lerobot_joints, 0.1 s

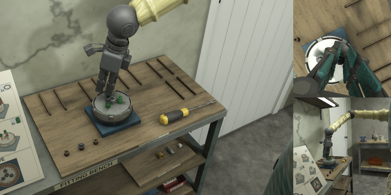R joints 104 29 58 104 89 53 -146, 753 -23 125, 17 14 -98, 64 -77 0, 16. Torso joints 740. Base. Camera 105 406 747, 56 -52 -65, -64 -77 6
{"j1.pos": 103.8, "j2.pos": 29.0, "j3.pos": 58.4, "j4.pos": 103.8, "j5.pos": 88.9, "j6.pos": 52.5, "j7.pos": -146.0, "grip.pos": 14, "t1.pos": 740.0, "forward.pos": 0.0, "left.pos": 0.0, "turn_left.pos": 0.0}

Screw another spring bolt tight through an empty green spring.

{"j1.pos": 103.7, "j2.pos": 28.9, "j3.pos": 58.4, "j4.pos": 103.5, "j5.pos": 88.9, "j6.pos": 52.4, "j7.pos": -146.1, "grip.pos": 0, "t1.pos": 739.9, "forward.pos": -0.1, "left.pos": 0.0, "turn_left.pos": 0.0}
